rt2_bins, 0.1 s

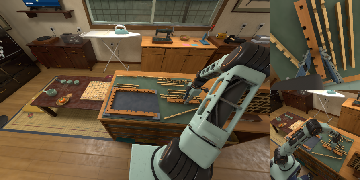R 506 -266 37, 0 0 -100, 100 0 0, 31. Base. Head 5 48. Camera -1 142 695, 67 6 -74, 9 -100 0

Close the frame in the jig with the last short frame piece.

0 128 128 136 128 128 128 255 128 128 128 128 128
